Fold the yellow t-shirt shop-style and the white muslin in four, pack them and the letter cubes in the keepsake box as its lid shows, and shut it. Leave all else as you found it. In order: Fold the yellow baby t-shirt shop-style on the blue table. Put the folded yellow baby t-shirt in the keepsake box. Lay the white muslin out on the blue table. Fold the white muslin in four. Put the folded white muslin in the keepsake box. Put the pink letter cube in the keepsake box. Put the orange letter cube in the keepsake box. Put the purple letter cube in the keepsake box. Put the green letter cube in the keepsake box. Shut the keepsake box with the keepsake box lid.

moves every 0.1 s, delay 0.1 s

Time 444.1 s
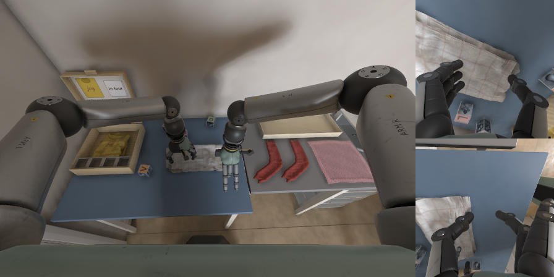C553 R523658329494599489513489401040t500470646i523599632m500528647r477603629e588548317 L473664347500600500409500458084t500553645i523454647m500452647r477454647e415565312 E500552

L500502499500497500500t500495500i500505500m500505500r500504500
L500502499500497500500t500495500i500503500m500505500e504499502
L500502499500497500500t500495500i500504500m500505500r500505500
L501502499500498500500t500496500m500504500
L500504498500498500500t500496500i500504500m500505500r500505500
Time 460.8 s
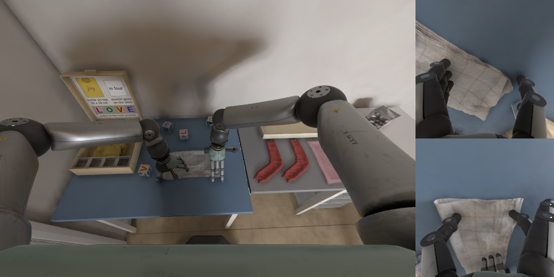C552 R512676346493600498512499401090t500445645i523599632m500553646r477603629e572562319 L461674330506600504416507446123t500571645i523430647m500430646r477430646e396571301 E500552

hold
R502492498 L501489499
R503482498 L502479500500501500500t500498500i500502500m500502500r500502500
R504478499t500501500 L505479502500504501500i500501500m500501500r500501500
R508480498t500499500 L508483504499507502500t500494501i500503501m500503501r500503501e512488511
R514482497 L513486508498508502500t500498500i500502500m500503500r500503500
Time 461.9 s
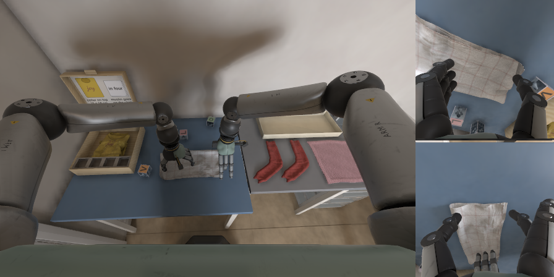C553 R523660344493600497512498401090t500446645i523599632m500553646r477603629e586550317 L472662338500600500406500466106t500562646i523439647m500439647r477439647e410562311 E500552

R517484495 L513496509500508500500t500492499i500504500e516497507
R517485495 L512497509500508500500t500493499i500505500m500504500r500504500
R517485495 L512497509500508500500t500495500m500504500r500504500
R518485495e514487494 L512497508500508500500t500495500i500505500m500504500r500504500
R518486494 L512497507500508499500t500495500i500504500m500505500r500505500
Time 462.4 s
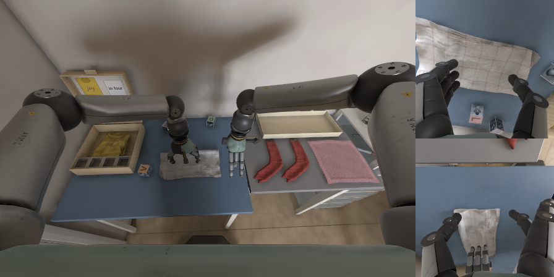C553 R532652342493600497512498401090t500446645i523599632m500553646r477603629e596544314 L478660343500600499402500480092t500554645i523445647m500445647r477445647e418560314 E500552

R516487494 L511498506501508499500t500500499i500504500m500505500r500505500
R510492495 L506499504501505500500t500501500i500504500m500505500r500505500
R503496498 L502499501t500499500i500504500r500504500
hold
Lt500499500i500501500r500501500
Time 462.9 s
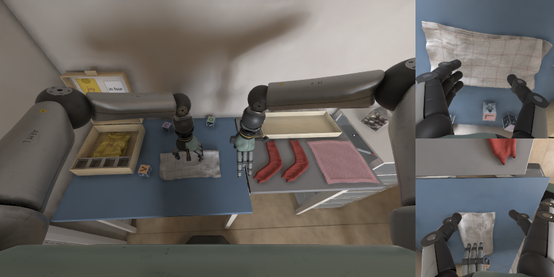C553 R537649341493600497512498401090t500446645i523599632m500553646r477603629e600542312 L482660346500600500401500489084t500552645i523450647m500451647r477451647e421560315 E500552

Lt500495500i500503500m500504500r500503500
Lt500499500i500501500m500501500r500501500
Lt500497500i500502500m500502500r500502500
L499500498t500501500i500499500m500499500r500499500
Lt500500499
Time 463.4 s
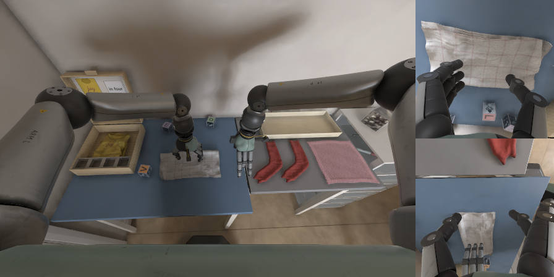C553 R537649341493600497512498401090t500446645i523599632m500553646r477603629e600542312 L482660346500600500401500489079t500549645i523452647m500453647r477453647e421560315 E500552

L499499499t500501500
Lt500499500
Lt500500501
L499502500500501500500t500499500m500501500r500501500
L498506502500502499500t500495500i500502500m500502500r500502500
L498509502500503499500t500499500i500501500m500501500r500501500
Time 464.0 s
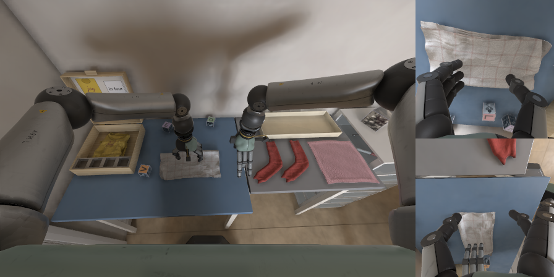C553 R537649341493600497512498401090t500446645i523599632m500553646r477603629e600542312 L481661346501600500401501490079t500549645i523452647m500453647r477453647e421561315 E500552

L497509502500503500500i500500499
L498509502500503499500t500497500i500502500m500502500r500502500
L499510501500504499500t500501500i500501500m500501500r500501500
L499510500t500497500i500505500m500504500r500504500
L500510499t500498500i500502500m500501500r500501500
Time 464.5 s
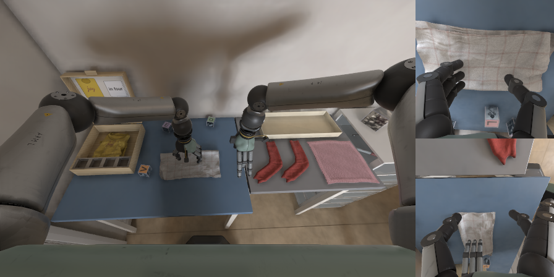C553 R537649341493600497512498401090t500446645i523599632m500553646r477603629e600542312 L480667348502600499400502496075t500547645i523454647m500454647r477454647e422564315 E500552

L500510499t500494500i500504500m500503500r500503500
L499510499t500499500
L499508498t500499500i500501500m500501500r500501500
L500503498t500495500i500504500m500504500r500504500
Lt500499500i500501500m500501500r500501500
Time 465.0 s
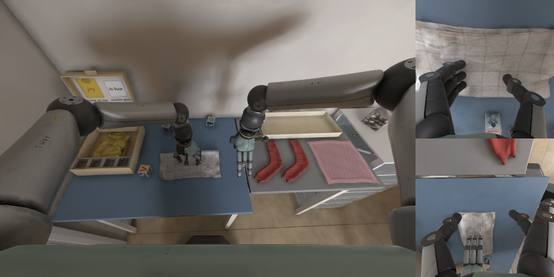C553 R537649341493600497512498401090t500446645i523599632m500553646r477603629e600542312 L480672348502600499400502496069t500544645i523457646m500457647r477457647e422567315 E500552

hold
Lt500502500
hold
L500500499
L500505499
L500509499
L500511499
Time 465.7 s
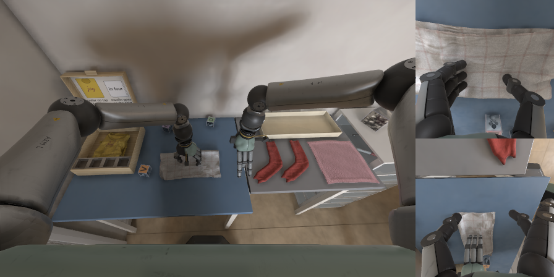C553 R537649341493600497512498401090t500446645i523599632m500553646r477603629e600542312 L480674348502600499400502496067t500543645i523459646m500458647r477458647e423568315 E500552

L499511499
L499508498
hold
L498505499500501499500
L498504499i500499500m500499500
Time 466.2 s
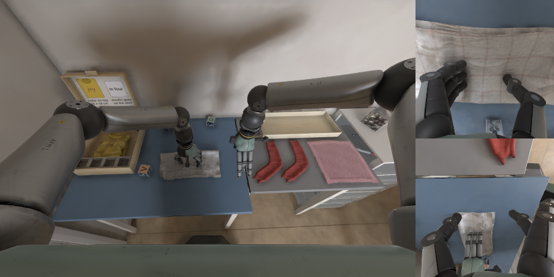C552 R537649341493600497512498401090t500446645i523599632m500553646r477603629e599542313 L481676349502600500400502496068t500544645i523459646m500459646r477459646e423569315 E500552

L499503499
hold
L499502498
Lr500499500
Lm500499500
Lt500499500
Lt500498500i500502500m500501500r500501500
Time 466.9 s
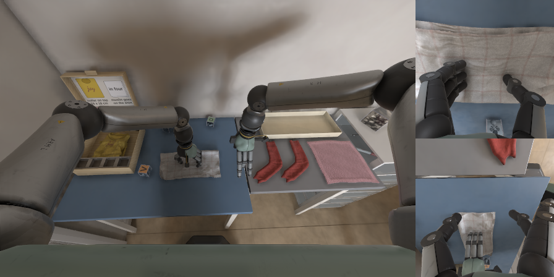C552 R537649341493600497512498401090t500446645i523599632m500553646r477603629e600542312 L480676348502600500400502497067t500543645i523459646m500459646r477459646e423569315 E500552

Lt500496500m500502500r500502500
Lt500492500i500504500m500504500r500504500
Lt500487499i500506500m500507500r500507500
Lt500486499i500507500m500507500r500507500
Lt500487498i500507499m500507499r500508499
L499502499t500491499i500507500m500507500r500507500
Lt500495500r500506500
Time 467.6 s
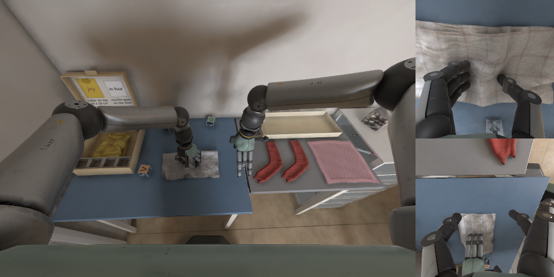C552 R537649341493600497512498401090t500446645i523599632m500553646r477603629e600542312 L481676348502600500400502497044t500529643i523468646m500468646r477467646e423569315 E500552

hold
Lt500501501i500501500m500501500r500502500
L499503498t500504501i500499500m500499500r500499500
Lt500506501i500498500m500498500r500498500
L499502498t500507501i500497500r500497500
Lt500507502m500497501r500497501
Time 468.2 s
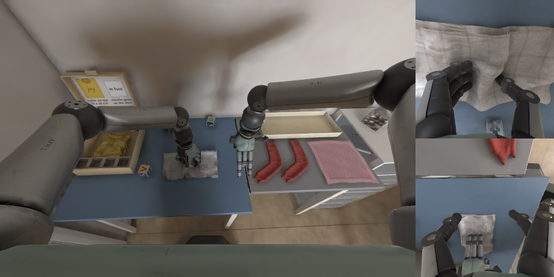C552 R537649341493600497512498401090t500446645i523599632m500553646r477603629e600542312 L481676348502600500400502497045t500531644i523468646m500468646r477468646e423569315 E500552

Lt500505502i500500501m500500501r500500501
Lt500503502i500500501m500500501r500499501
L498503499t500497500i500502500m500502500r500502500
L498503499t500493499i500504499m500504499r500504499
Lt500492499i500505499m500505499r500505499
L499502499t500489498i500506499m500506499r500506499
Lt500490498i500506499m500506499r500506499
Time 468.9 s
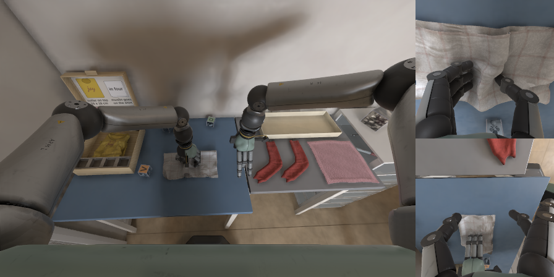C552 R537649341493600497512498401090t500446645i523599632m500553646r477603629e600542312 L481676348502600500400502497033t500524643i523473646m500473646r477472646e423569315 E500552

Lt500491498i500506499m500506499r500506499
Lt500493499i500505500m500506500r500505500
Lt500495499i500505500m500505500r500505500
L498502498m500504500
Lt500500501
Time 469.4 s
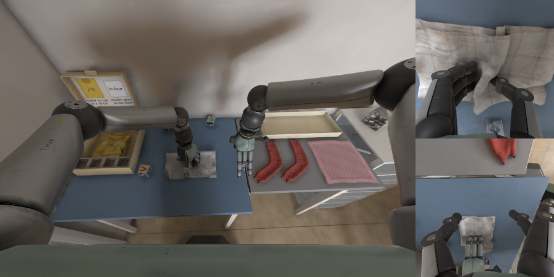C552 R537649341493600497512498401090t500446645i523599632m500553646r477603629e600542312 L481677348503600500400503497019t500516642i523479645m500479645r477479645e423569314 E500552

Lt500502502m500501501r500501501
Lt500503502i500500501m500500501r500500501
L498503499
L498503499t500504502i500499501
Lt500505502i500500501r500499501
L498502499t500503502i500499501m500499501
Lt500499500i500501500m500501500r500501500
Lt500495499i500503499m500503499r500503499
Lt500493498i500505499m500504499r500504499
Lt500493498i500505499m500505499r500504499
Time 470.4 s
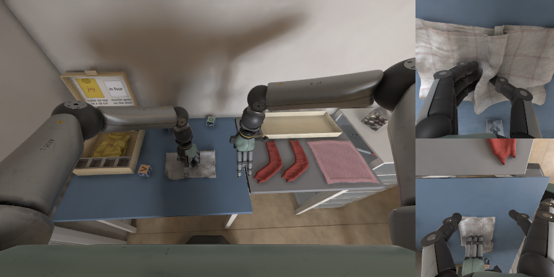C552 R537649341493600497512498401090t500446645i523599632m500553646r477603629e600542312 L480676348503600500400503497017t500515643i523481646m500481646r477480645e423569314 E500552

Lt500494498i500504499r500504499
Lt500495499i500504500m500504500r500504500
Li500503500
L498502498t500497499i500503500m500503500r500503500
Lt500497500i500503500m500503500r500503500
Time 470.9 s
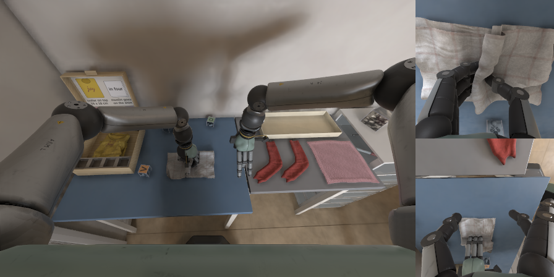C552 R537649341493600497512498401090t500446645i523599632m500553646r477603629e600542312 L481677348503600500400503497004t500508641i523487645m500487645r477486645e423570314 E500552

Lm500503500
L498503499t500497500i500502500r500502500
Li500502500m500503500r500502500
Lt500497499i500502500r500502500
L498502499i500502500m500503500r500502500
Lt500496499i500502500r500502500
Lm500504500
Lr500502500
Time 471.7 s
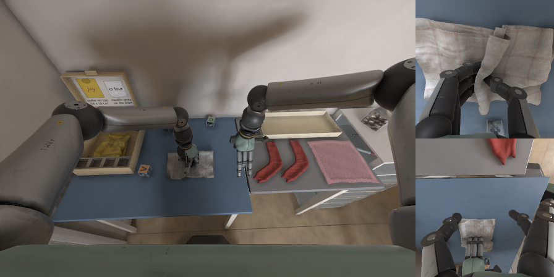C552 R537649341493600497512498401090t500446645i523599632m500553646r477603629e600542312 L481677348503600500400503497000t500506642i523491645m500488645r477490645e423570315 E500552

Lt500496498i500502499r500502500
Lt500495498m500505499r500502500
Li500502500
Li500502500
hold
L498499499r500502499
L498492499
L499486499500500501500t500495498m500506499
L500483499
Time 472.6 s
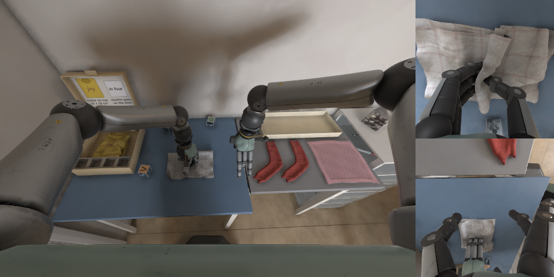C553 R537649341493600497512498401090t500446645i523599632m500553646r477603629e600542312 L480673348502600500400502497000t500506642i523492645m500488646r477491644e422568314 E500552

L500484498
L500484498500500501500t500495498i500502500
L500484499r500502500
L500484500500500501500
L499484499500500502500
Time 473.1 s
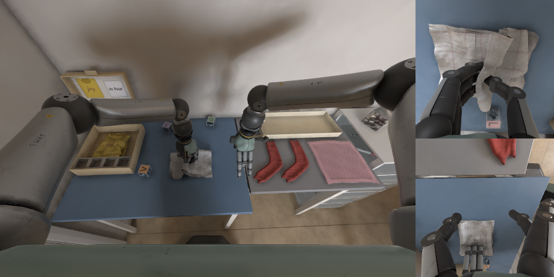C553 R537649341493600497512498401090t500446645i523599632m500553646r477603629e600542312 L480665348501600500400501497000t500506642i523493645m500488646r477492644e421563315 E500552

L500483499t500494498m500507498
L500484499
L500484499r500501500e501487502
L500484499t500493497i500502499m500508497r500502500e503483503
L500484499e504481503
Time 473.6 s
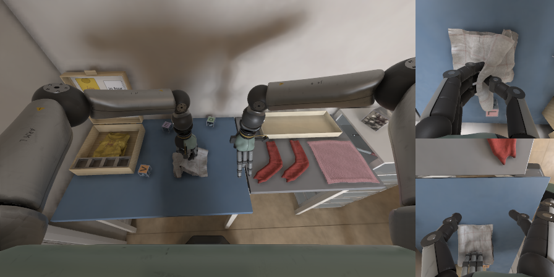C553 R537648341493600497512498401090t500446645i523599632m500553646r477603629e600541312 L480655348499600500400499497000t500505643i523494645m500488647r477493645e421556316 E500552

L500484499e504478502
Re497500501 L499484499e504481501
L499484499
L500484499e502487500
L500484499e503484500
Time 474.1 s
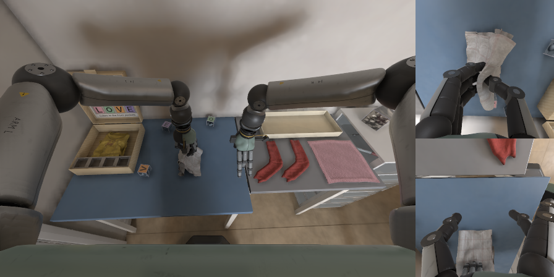C553 R537648341493600497512498401090t500446645i523599632m500553646r477603629e600541312 L480647348499600500400499497000t500505643i523494645m500487647r477494645e421546316 E500552

L500485499e505484500
L500484499
L500483499
L499484499
L499485499e502489499
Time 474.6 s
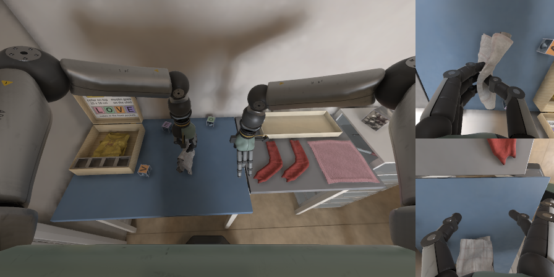C553 R537648341493600497512498401090t500446645i523599632m500553646r477603629e600541312 L480639348499600500400499497000t500505643i523494644m500487647r477494645e421539315 E500552

L500484499e503482498
L500483499e505483498
L500488498
hold
hold
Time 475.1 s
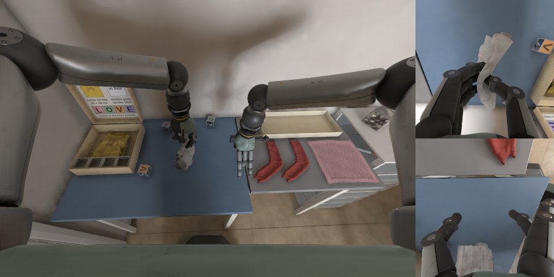C553 R537648341493600497512498401090t500446645i523599632m500553646r477603629e600541312 L480633348499600500400499497000t500505643i523494644m500487647r477494645e421532314 E500552

hold
L500499499
hold
hold
hold
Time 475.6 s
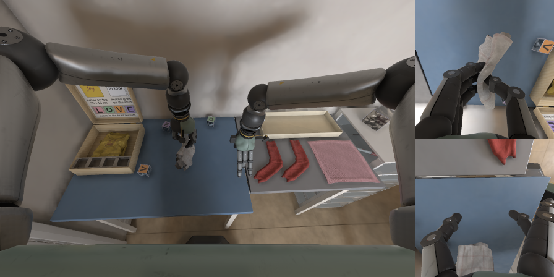C553 R537648341493600497512498401090t500446645i523599632m500553646r477603629e600541312 L480633348499600500400499497000t500505643i523494644m500487647r477494645e421532314 E500552

hold
hold
hold
hold
hold
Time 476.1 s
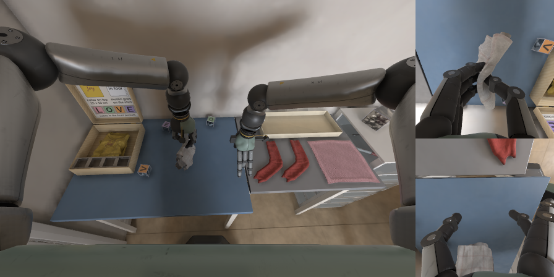C553 R537648341493600497512498401090t500446645i523599632m500553646r477603629e600541312 L480633348499600500400499497000t500505643i523494644m500487647r477494645e421532314 E500552

hold
hold
hold
hold
hold
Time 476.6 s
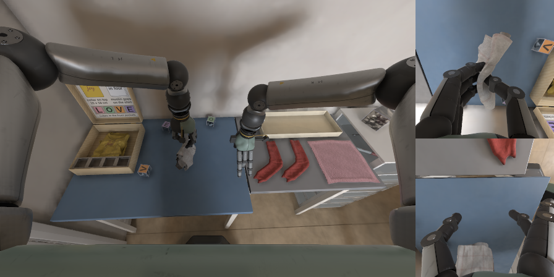C553 R537648341493600497512498401090t500446645i523599632m500553646r477603629e600541312 L480633348499600500400499497000t500505643i523494644m500487647r477494645e421532314 E500552

hold
hold
L489490503500500501500
L478481507500500502500
L472479509500500502500
L472482508500500503500e493483493
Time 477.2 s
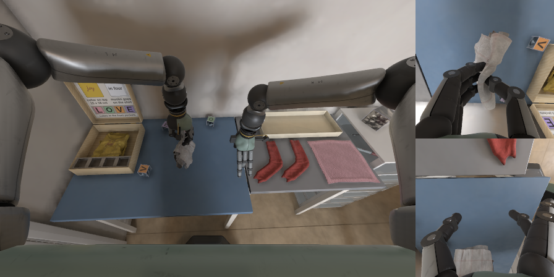C553 R537648341493600497512498401090t500446645i523599632m500553646r477603629e600541312 L474628350497600500400497497000t500505643i523494644m500487647r477494645e417529312 E500552

L472486508e496480493
L472490507500500502500e494485493
L471493507500499502500e492495495
R500499499 L470494508500499502500e490499495
L469495508500500502500e490498495
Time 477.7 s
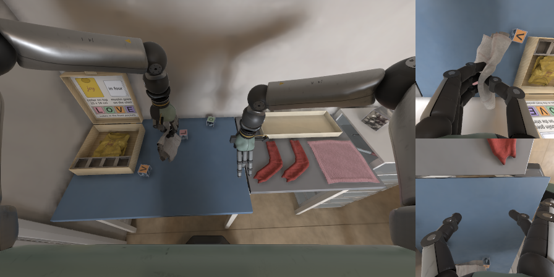C553 R537648341493600497512498401090t500446645i523599632m500553646r477603629e600541312 L457622355493600500400493496000t500505643i523494644m500487647r477494645e412522308 E500552

L468496507500500502500
L468495507500500502500
L468496507500500502500
L469496507500500502500
L468496506501499502500
